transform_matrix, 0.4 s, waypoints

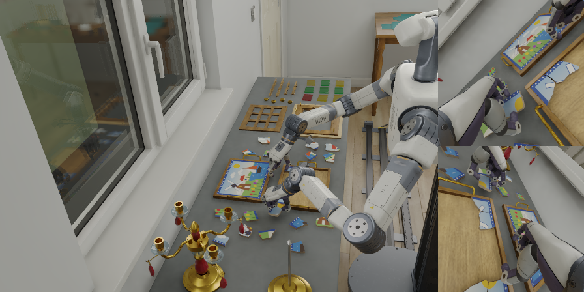R 544 -63 39, 1 -1 -100, 67 74 0, 38, tips 15 10 115, 15 84 117, 6 43 72, -10 41 63, -22 39 57. L 525 173 34, 0 0 -100, -98 19 0, 24, tips 17 -20 107, 17 -72 108, 6 -45 63, -10 -42 56, -22 -41 51. Base. Camera 313 1415 1126, 27 -81 -53, -96 -26 -9
right matrix: -0.739 0.674 0.009 0.544 0.673 0.739 -0.009 -0.063 -0.013 0.000 -1.000 0.039; gripper: 0.038; thumb: 0.015 0.010 0.115; index: 0.015 0.084 0.117; middle: 0.006 0.043 0.072; ring: -0.010 0.041 0.063; little: -0.022 0.039 0.057
left matrix: -0.188 -0.982 0.004 0.525 -0.982 0.188 0.001 0.173 -0.002 -0.003 -1.000 0.034; gripper: 0.024; thumb: 0.017 -0.020 0.107; index: 0.017 -0.072 0.108; middle: 0.006 -0.045 0.063; ring: -0.010 -0.042 0.056; little: -0.022 -0.041 0.051
base: 0.000 0.000 0.000

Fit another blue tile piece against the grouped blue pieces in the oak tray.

right matrix: -0.080 0.997 0.001 0.586 0.997 0.080 -0.008 -0.166 -0.008 0.000 -1.000 0.043; gripper: 0.039; index: 0.014 0.084 0.116; middle: 0.006 0.044 0.074; ring: -0.010 0.040 0.066; little: -0.022 0.039 0.059
left matrix: -0.128 -0.992 0.004 0.517 -0.992 0.128 0.000 0.056 -0.001 -0.004 -1.000 0.042; gripper: 0.008; thumb: 0.017 -0.032 0.104; index: 0.019 -0.061 0.104; middle: 0.006 -0.045 0.062; ring: -0.011 -0.042 0.056; little: -0.021 -0.041 0.051
